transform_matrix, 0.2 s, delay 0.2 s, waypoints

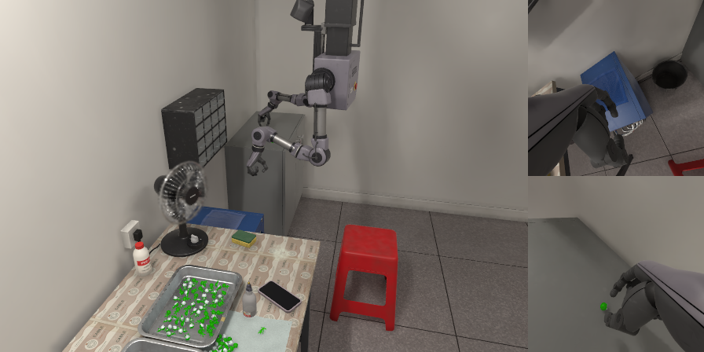R 606 -455 855, -6 3 -100, 93 35 -4, 15, tips 15 25 124, 22 68 125, 5 44 74, -11 40 66, -27 38 60. L 303 328 872, -46 -7 -88, -82 -34 46, 18, tips 16 -24 108, 23 -69 110, 5 -44 74, -11 -40 66, -27 -38 60. Base. Camera -450 2049 1797, 35 -82 -45, -92 -38 -2
right matrix: -0.352 0.934 -0.057 0.606 0.935 0.354 0.031 -0.455 0.049 -0.042 -0.998 0.855; gripper: 0.015; thumb: 0.015 0.025 0.124; index: 0.022 0.068 0.125; middle: 0.005 0.044 0.074; ring: -0.011 0.040 0.066; little: -0.027 0.038 0.060
left matrix: 0.335 -0.821 -0.462 0.303 -0.937 -0.341 -0.073 0.328 -0.098 0.457 -0.884 0.872; gripper: 0.018; thumb: 0.016 -0.024 0.108; index: 0.023 -0.069 0.110; middle: 0.005 -0.044 0.074; ring: -0.011 -0.040 0.066; little: -0.027 -0.038 0.060
base: 0.000 0.000 0.000

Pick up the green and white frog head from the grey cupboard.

right matrix: -0.394 0.919 -0.023 0.607 0.918 0.395 0.027 -0.456 0.034 -0.011 -0.999 0.854; little: -0.027 0.038 0.059
left matrix: 0.335 -0.821 -0.462 0.303 -0.937 -0.341 -0.072 0.328 -0.098 0.457 -0.884 0.872; thumb: 0.015 -0.024 0.108; index: 0.023 -0.069 0.109
